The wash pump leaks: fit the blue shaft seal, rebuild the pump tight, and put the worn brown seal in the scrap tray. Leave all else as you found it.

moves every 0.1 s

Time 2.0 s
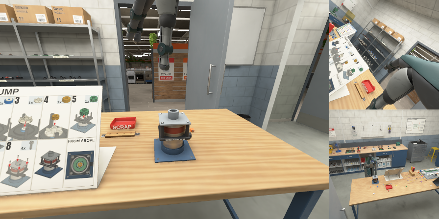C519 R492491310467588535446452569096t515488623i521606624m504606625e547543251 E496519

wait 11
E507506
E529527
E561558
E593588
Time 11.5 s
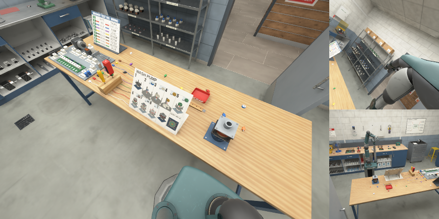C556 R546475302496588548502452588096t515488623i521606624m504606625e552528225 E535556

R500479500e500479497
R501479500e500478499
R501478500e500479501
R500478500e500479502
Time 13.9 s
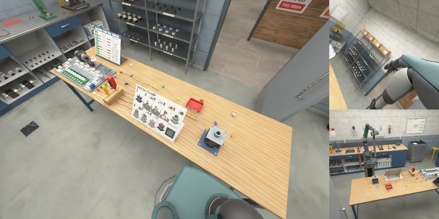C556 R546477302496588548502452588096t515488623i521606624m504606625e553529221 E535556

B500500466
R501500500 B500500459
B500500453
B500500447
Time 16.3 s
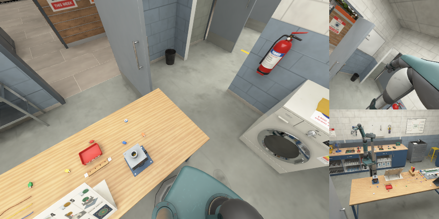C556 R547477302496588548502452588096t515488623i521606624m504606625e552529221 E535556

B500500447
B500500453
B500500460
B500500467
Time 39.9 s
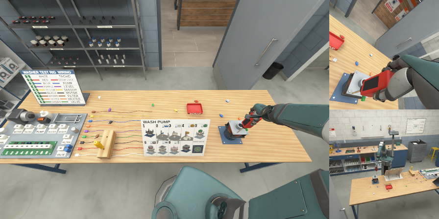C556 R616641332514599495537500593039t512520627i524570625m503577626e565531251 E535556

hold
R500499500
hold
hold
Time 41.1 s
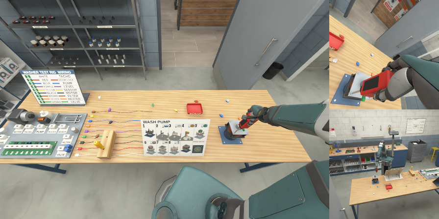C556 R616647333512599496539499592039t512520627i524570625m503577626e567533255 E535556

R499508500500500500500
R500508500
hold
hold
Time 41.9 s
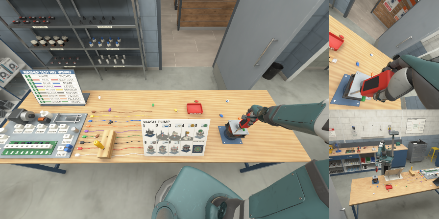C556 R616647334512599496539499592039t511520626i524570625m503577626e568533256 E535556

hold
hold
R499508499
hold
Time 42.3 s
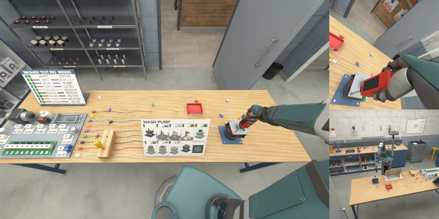C556 R616647333512599496539499592039t511520626i524570625m503577626e568533255 E535556

hold
R500508500
hold
hold
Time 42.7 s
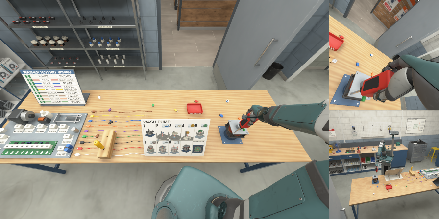C556 R616647333513599496539499592039t511520626i524570625m503577626e568533255 E535556

R499508500
hold
hold
hold
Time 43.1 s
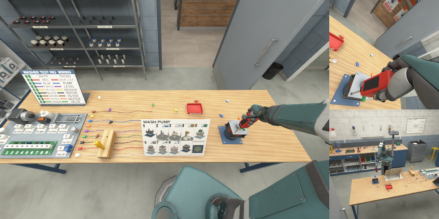C556 R616646334512599496539499592039t511520626i524570625m503577626e568533255 E535556

hold
hold
R499508500
hold
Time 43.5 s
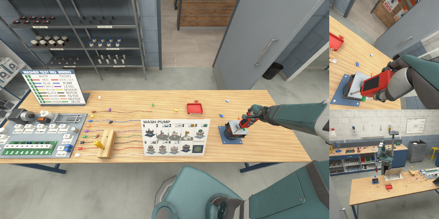C556 R616646334512599496539499592039t511520626i524570625m503577626e567532255 E535556

hold
hold
hold
hold
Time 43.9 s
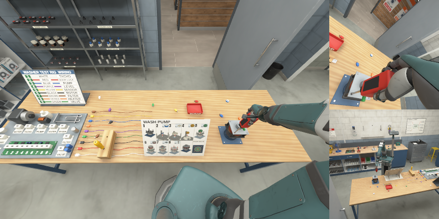C556 R616646334512599496539499592039t511520626i524570625m503577626e567532255 E535556

hold
R499509499
hold
hold
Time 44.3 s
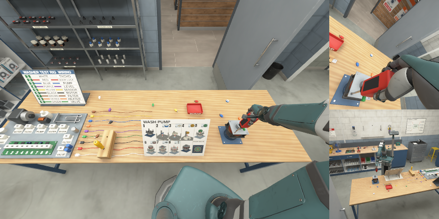C556 R616646334513599496539499592039t511520626i524570625m503577626e567532255 E535556

hold
hold
hold
hold
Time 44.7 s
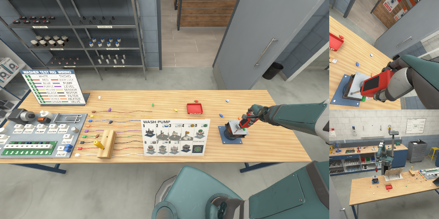C556 R616646334513599496539499592039t511520626i524570625m503577626e567532255 E535556

hold
hold
hold
hold
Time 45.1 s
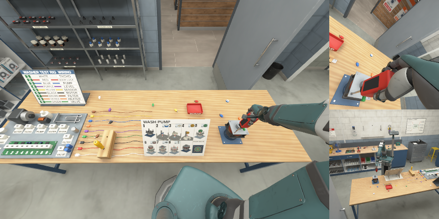C556 R616646334513599496539499592039t511520626i524570625m503577626e567532255 E535556

hold
hold
hold
hold
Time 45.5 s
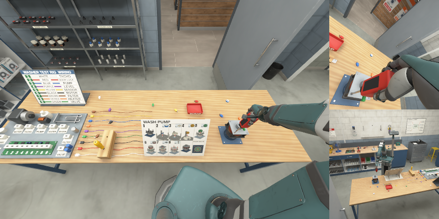C556 R616646334513599496539499592039t511520626i524570625m503577626e567532255 E535556

hold
R499500500
R500491500
R502481500
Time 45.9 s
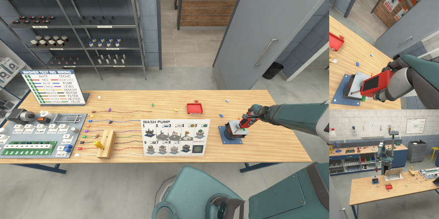C556 R615645333512599495539500592039t512519627i524570625m503577626e566532253 E535556

R506473499500501500500
R515478499501503500500
R527489501501505500500
R539501502500507500500
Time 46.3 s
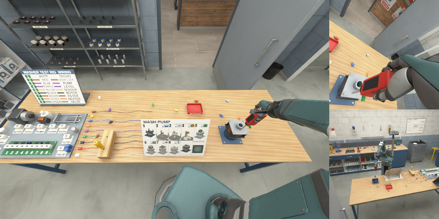C556 R622637333512599495543499590039t512519627i524570625m503577626e566531251 E535556

R544507501500508500500
R539509499500506500500
R530506498500505499500
R517503498
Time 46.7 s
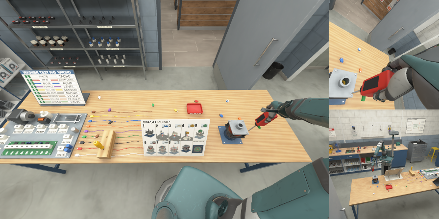C556 R635640334511599494551500586039t512519627i524570625m503577626e573535256 E535556

hold
R501499499
hold
R501500500
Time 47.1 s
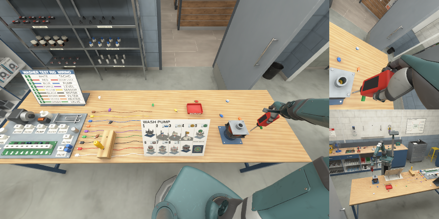C556 R638640333512599494552499585039t512519627i524570625m503577626e574535257 E535556

R499506499
R497511498
R497512499
R499511499
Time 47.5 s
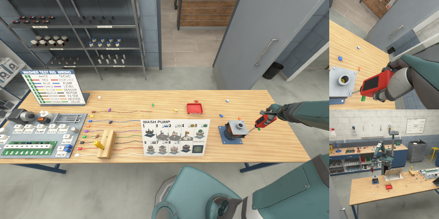C556 R638644333512599494552499585039t512519627i524570625m503577626e576536258 E535556

R500509500
R500508500
R499506500
R499508499
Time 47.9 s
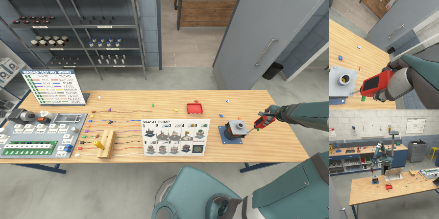C556 R638647333512599494552498585039t512520627i524570625m503577626e577536260 E535556

R500509500
R500508500
hold
hold
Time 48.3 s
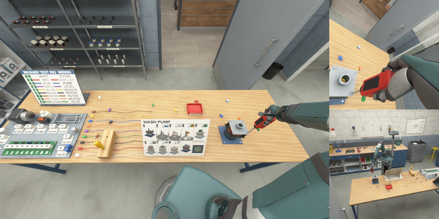C556 R638647333512599494552498585039t511520626i524570625m503577626e577537260 E535556

hold
hold
R499508500
hold
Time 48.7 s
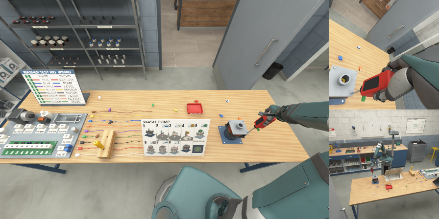C556 R638647334512599494552498585039t511520626i524570625m503577626e577536260 E535556

hold
hold
R500508500
hold
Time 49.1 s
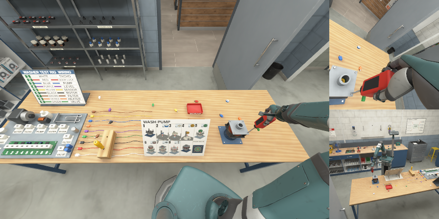C556 R638646334512599494552498585039t511520626i524570625m503577626e577536260 E535556

hold
R499508500
hold
hold
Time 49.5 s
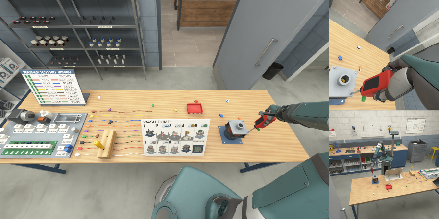C556 R638646334512599494552498585039t511520626i524570625m503577626e577536260 E535556

hold
hold
hold
hold
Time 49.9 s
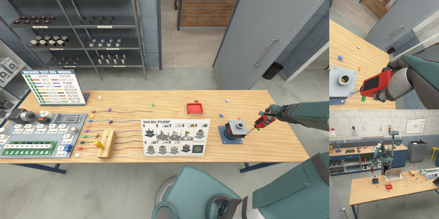C556 R638646334512599495552498585039t511520626i524570625m503577626e577536260 E535556

R499509500
hold
R499509500
hold
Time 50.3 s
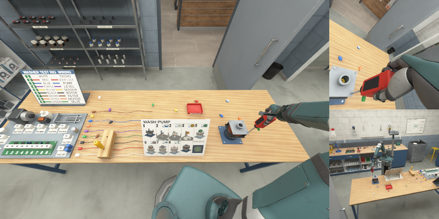C556 R638646334512599495552498585039t511520626i524570625m503577626e577536260 E535556

hold
R500509500
hold
R499509500
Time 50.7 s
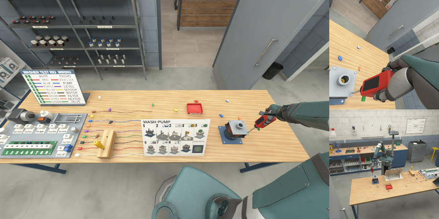C556 R638646334512599495552498585039t511520626i524570625m503577626e577536260 E535556

hold
hold
hold
hold
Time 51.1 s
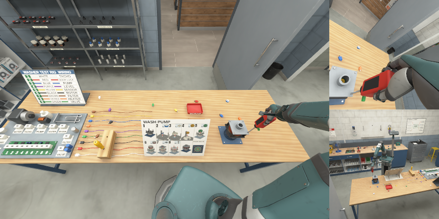C556 R638646334512599495552498585039t511520626i524570625m503577626e577536260 E535556

hold
hold
hold
hold
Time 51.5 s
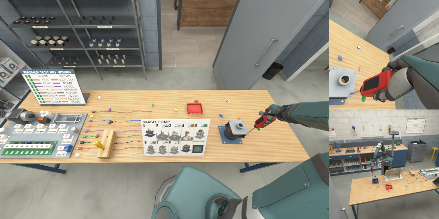C556 R638646334512599495552498585039t511520626i524570625m503577626e577536260 E535556

hold
hold
hold
hold
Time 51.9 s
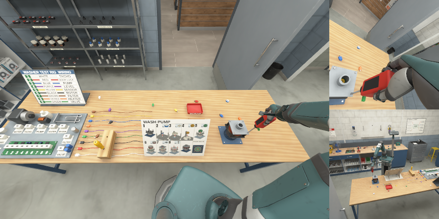C556 R638646334512599495552498585039t511520626i524570625m503577626e577536260 E535556

hold
hold
hold
R499501500
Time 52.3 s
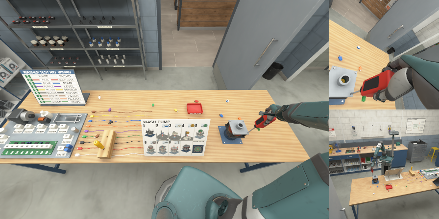C556 R638646333512599494552499585039t511520626i524570625m503577626e577536260 E535556

R500492500
R500481503500499500500
R500472506
R499478514500498500500
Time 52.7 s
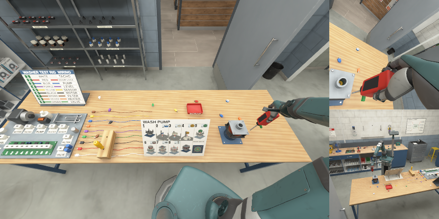C556 R638638335512599494551499586039t512519627i524570625m503577626e574535257 E535556

R501489525500497500500
R502502537500495500500
R502508542500495500500
R500509537500496500500
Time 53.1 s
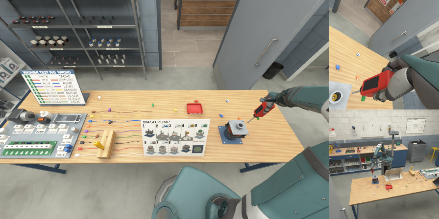C556 R638639350512599494545500589039t512520627i524570625m503577626e577538264 E535556

R500506529501497500500
R499503516
hold
hold
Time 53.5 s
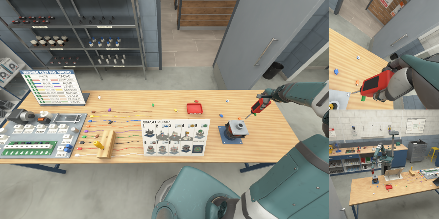C556 R638641356512599495544499590039t512520627i524570625m503577626e579542269 E535556

hold
R498506499500499499500
R497512499
R497513499
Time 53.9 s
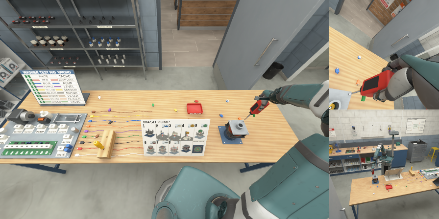C556 R638644355513599495543499590039t512520627i524570625m503577626e580542270 E535556

R499511499
R499510499
R500508499
R500507499
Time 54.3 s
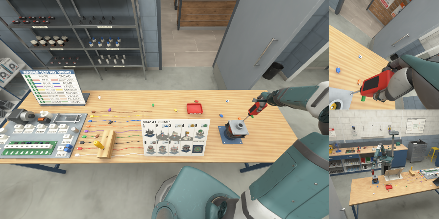C556 R638647356513599496543498590039t512520627i524570625m503577626e581543272 E535556

R500509500
hold
hold
hold
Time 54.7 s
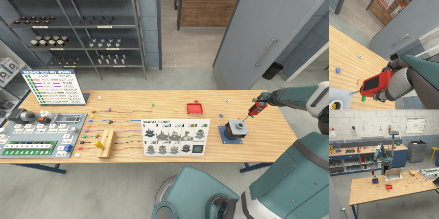C556 R638647356513599496543498590039t511520626i524570625m503577626e581544272 E535556

hold
hold
hold
hold
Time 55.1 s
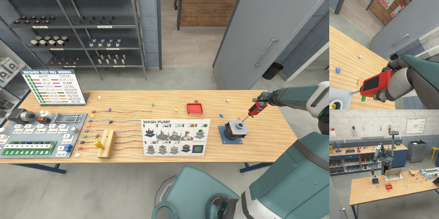C556 R638647356513599496543498590039t511520626i524570625m503577626e581544272 E535556

hold
hold
R499509500
hold
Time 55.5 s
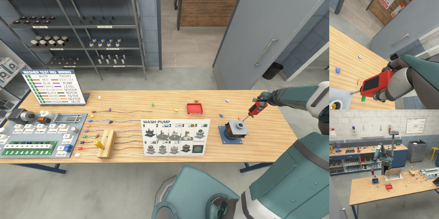C556 R638646356513599496543498590039t511520626i524570625m503577626e581543272 E535556

hold
R500509500
hold
hold
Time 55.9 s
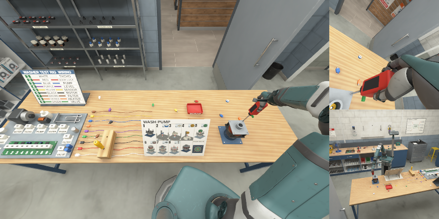C556 R638646356513599496543498590039t511520626i524570625m503577626e581543272 E535556

hold
hold
hold
hold
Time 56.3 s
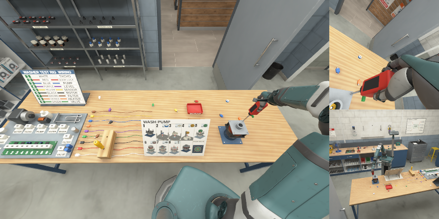C556 R638646356513599496543498590039t511520626i524570625m503577626e581543272 E535556

R499509500
hold
hold
hold
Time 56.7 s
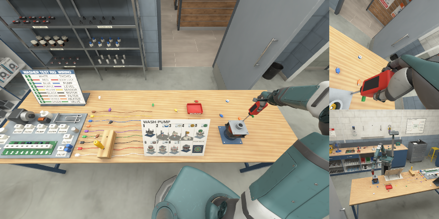C556 R638646356513599496543498590039t511520626i524570625m503577626e581543272 E535556

hold
hold
R500510500
hold
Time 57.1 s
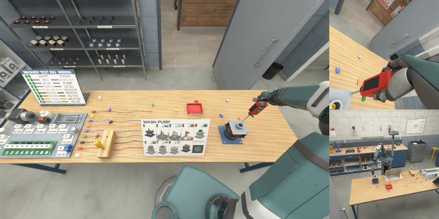C556 R638646356513599496543498590039t511520626i524570625m503577626e581543272 E535556

hold
hold
hold
hold
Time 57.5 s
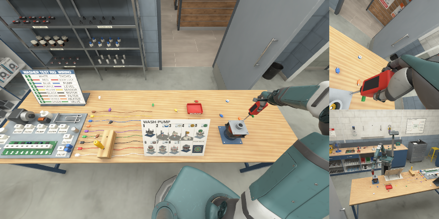C556 R638646356513599496543498590039t511520626i524570625m503577626e581543272 E535556

hold
hold
hold
hold
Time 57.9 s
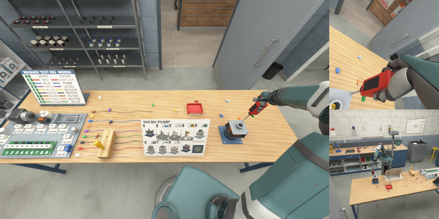C556 R638646356513599496543498590039t511520626i524570625m503577626e581543272 E535556

hold
hold
hold
hold
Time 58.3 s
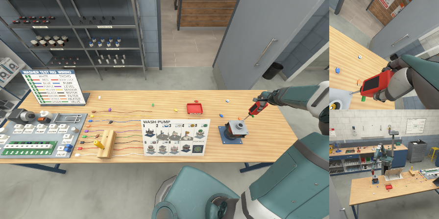C556 R638646356513599496543498590039t511520626i524570625m503577626e581543272 E535556

hold
hold
R499508500
R499502500
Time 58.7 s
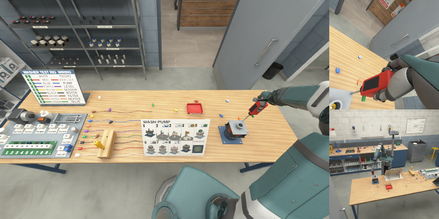C556 R638646356513599496543498590039t511520626i524570625m503577626e581543272 E535556

R499493500
R498483500
R495474500500499500500
R486478499500498500500
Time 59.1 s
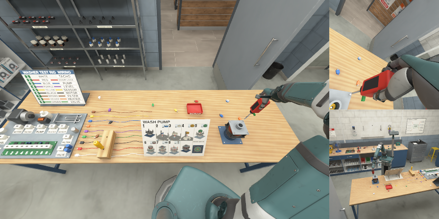C556 R636639355513599495542499591039t512520627i524570625m503577626e578541269 E535556

R476489500500496500500
R466500501500494500500
R461506501500493500500
R464508501500494500500
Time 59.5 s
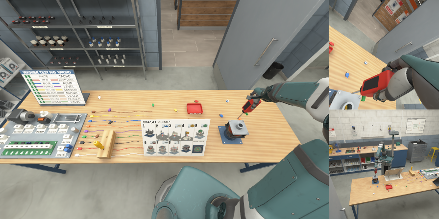C556 R622639355513599496534499594039t512520627i524570625m503577626e573538266 E535556

R472506501500496500500
R484503501500498501500
R494500500
R498499500
